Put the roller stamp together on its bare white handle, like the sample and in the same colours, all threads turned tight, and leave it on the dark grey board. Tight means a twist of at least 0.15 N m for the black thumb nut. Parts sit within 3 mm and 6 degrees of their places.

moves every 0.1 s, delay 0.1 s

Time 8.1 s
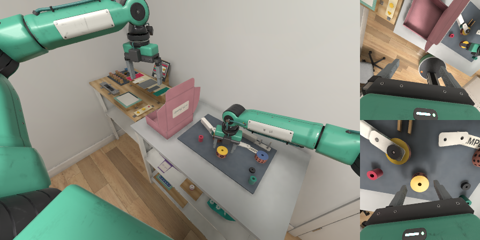C542 R555647359500600500593500464074e614569291 L468568380500600500592500460110e389527332

R501506498
R501512498
R500515498
R500513499
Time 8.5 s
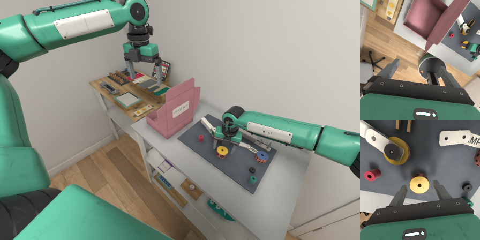C542 R555651359500600500593500464074e614572291 L468568380500600500592500460110e389527333

R500508499
R501504499
hold
hold
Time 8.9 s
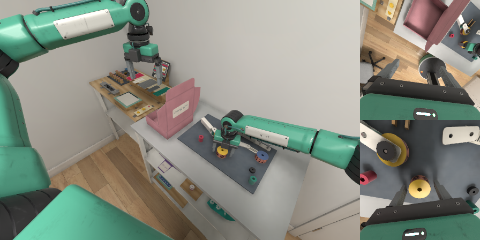C542 R555655359500600500593500464074e613573291 L468568380500600500592500460110e389527332

R500499498500500500475
hold
hold
hold
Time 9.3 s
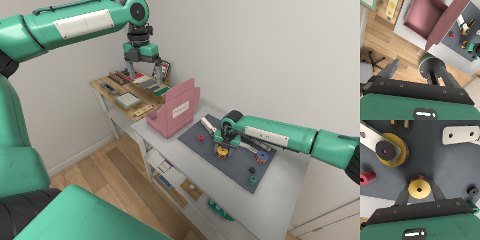C542 R555655358500600500593500464052e613573291 L468568380500600500592500460110e389527332

hold
hold
R500492499
R501484499
R503472499
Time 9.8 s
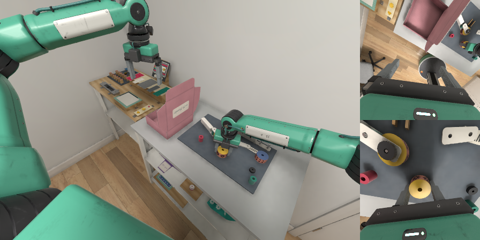C542 R555652358500600500593500464052e614572290 L468568380500600500592500460110e389527332

R506462500
R518461501500499500500
R531467503500498500500e514481491
R541480504500497500500 Le502498502
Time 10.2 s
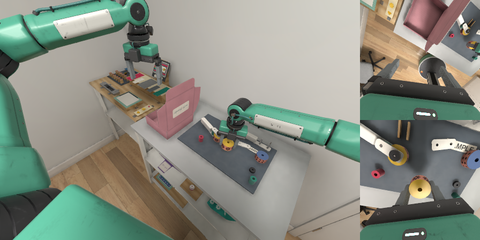C542 R563638359500600500594500465052e619564287 L468569380500600500592500460110e389528333

R547492504500497500500
R550499504500497500500
R550497506500497500500e514497488
R550499505500497499500
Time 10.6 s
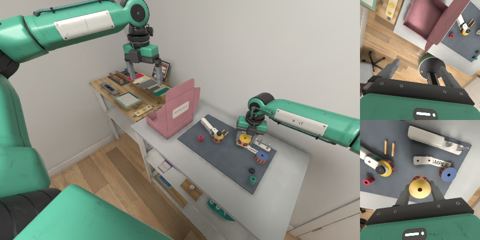C542 R583635362499600500595500470052e627563281 L468568380500600500592500460110e389528332

R549499505500497499500
R549499505500497500500
R550500504500497500500
R547501504
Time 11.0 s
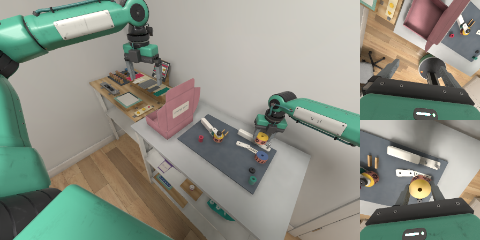C542 R605635365499600499597500474052e632563277 L468568380500600500592500460110e389528332

R541503503501498499500
R525507502
R511509500500499500500
R503506499
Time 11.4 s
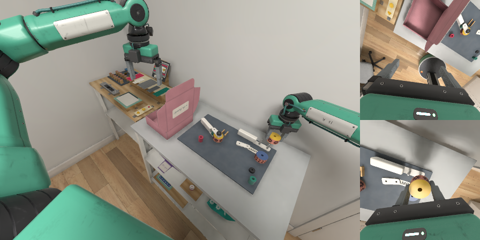C542 R617638366500600500597500476052e632566276 L468568380500600500592500460110e389528333

hold
hold
R500499499
hold
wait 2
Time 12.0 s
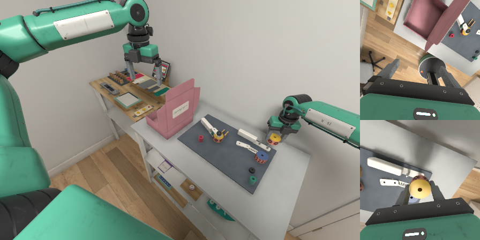C542 R617639366500600500597500477052e632566276 L468568380500600500592500460110e389528332

hold
R499503499
R499507500
R500510500
R500512499
R500513498
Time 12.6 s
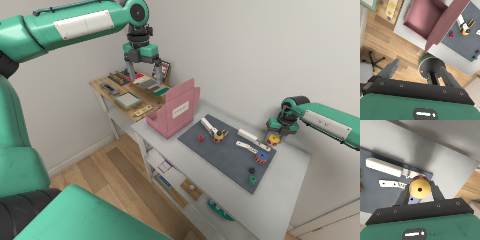C542 R616643367500600500597500477052e632568276 L468568380500600500592500460110e389528332

R500513498
R500516498
R500519498
R500516499
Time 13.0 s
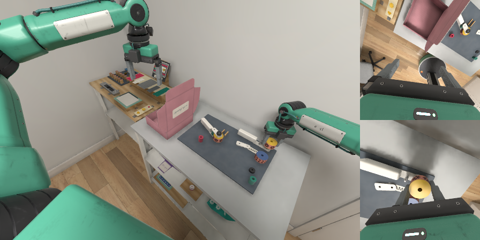C542 R616650366500600500597500477052e630572277 L468568380500600500592500460110e389528333

R500510499
hold
R500500498
hold
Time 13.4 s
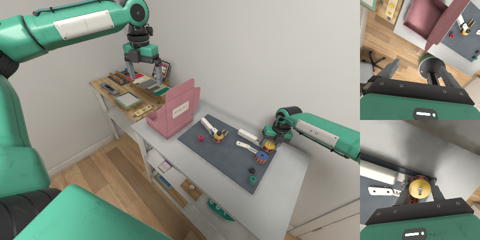C542 R616654366500600500597500477052e630574277 L468568380500600500592500460110e389528332

hold
R500499499500500500513
hold
hold
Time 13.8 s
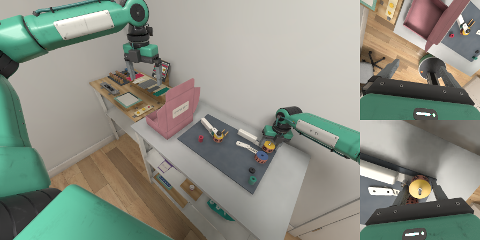C542 R616654366500600500597500477065e630574277 L468568380500600500592500460110e389528332

hold
R501495499
R501489499
R498478497501502500500
R494465492500504500500
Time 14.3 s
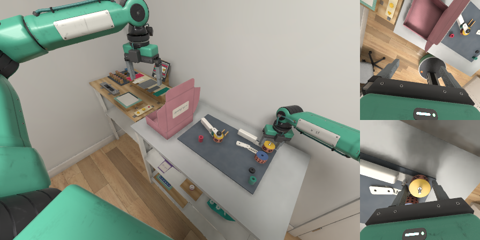C542 R616651366500600500597500476065e631571276 L468568380500600500592500460110e389528332

R490464485500509500497
R483476478500514500500e512484488
R480488474500517500500e511487488
R479495473500518501497e510495489
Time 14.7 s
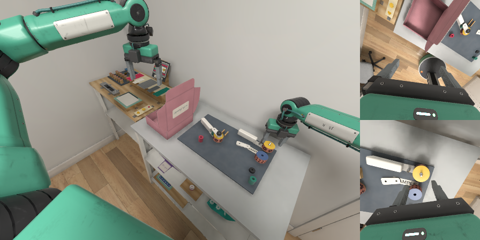C542 R610639359500600500592500461062e637564271 L468568380500600500592500460110e389527333

R478499473500518501495e508499491
R478500473499518500500
R478498474500518500497
R479499473500518501500
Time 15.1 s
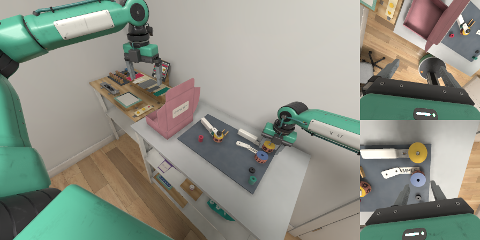C542 R602638350500600500580500440057e640562267 L468568380500600500592500460110e389528333

R478499473500518501500
R479499473500518500500
R478499473500517500495
R478499473500517501500
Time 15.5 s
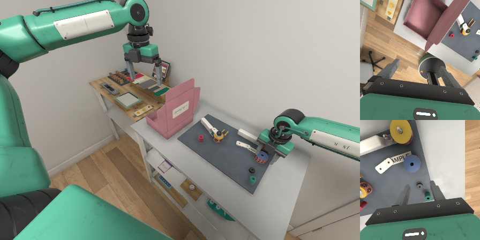C542 R592638337501600501559500419049e644562262 L468568380500600500592500460110e389528333

R479499473499518501500e502499497
R478499473499518501500e501497499
R481506477500515500497e500503500 Le503501503
R487517483500511500500e499511501
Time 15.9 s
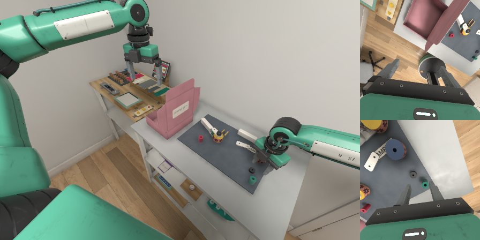C542 R583638327500600500538500408049e644561261 L468568380500600500592500460110e389528333

R493522490500507500500
R498520495
R500512498
R500505499
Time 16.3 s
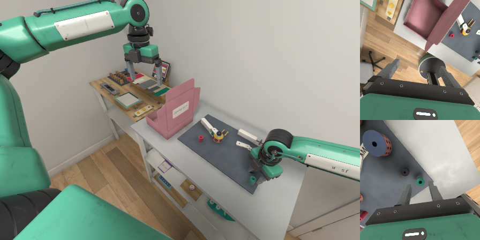C542 R579647323500600500527500404046e644566261 L468568380500600500592500460110e389528333

hold
R500499499
hold
R500501499
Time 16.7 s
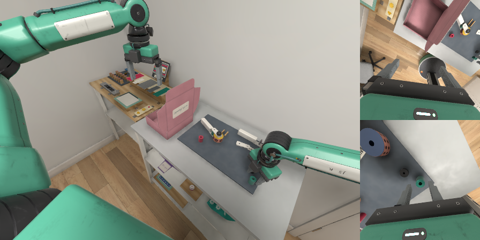C542 R579648323500600500528500404046e644567261 L468568380500600500592500460110e389528333

R500504498
R500508497
R501513497
R500514498
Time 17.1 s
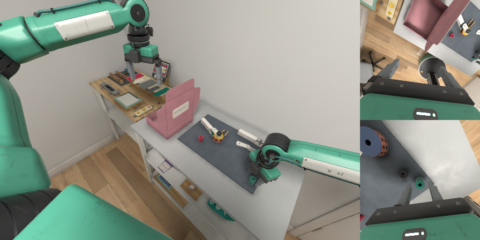C542 R580652322500600500528500404046e644569261 L468568380500600500592500460110e389528333

R500511500
R500506500
hold
hold
